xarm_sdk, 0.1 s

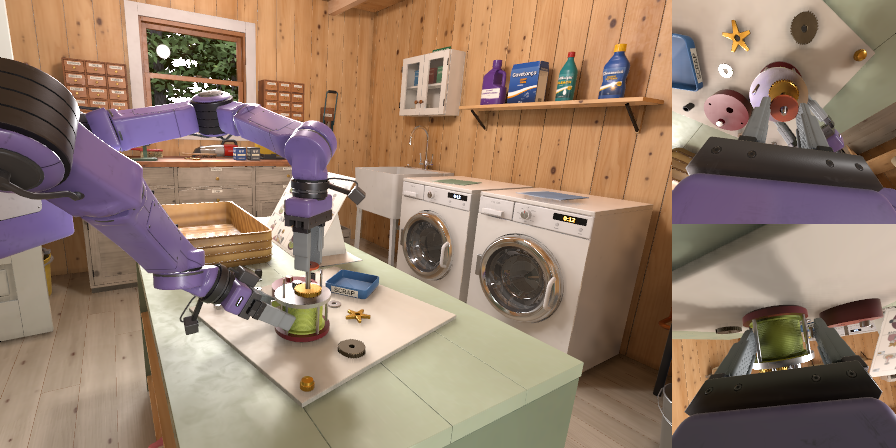R 492 203 51, 66 49 -56, -60 80 0, 80. L 551 210 158, 0 0 -100, -34 -94 0, 38. Base. Camera 651 -466 394, -7 97 -23, 100 8 4
right.set_servo_cartesian([492.2, 203.3, 51.3, -179.9, 55.8, -143.2])
right.set_gripper_position(724)
left.set_servo_cartesian([551.1, 209.8, 158.2, -179.9, 0.1, -20.0])
left.set_gripper_position(343)
base.move(0.0, 0.0, 0.0)

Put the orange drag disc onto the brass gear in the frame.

right.set_servo_cartesian([492.4, 203.4, 51.1, -179.9, 55.7, -143.3])
right.set_gripper_position(634)
left.set_servo_cartesian([551.5, 209.9, 153.3, -179.9, 0.1, -20.0])
left.set_gripper_position(2)
base.move(0.2, 0.0, 0.0)
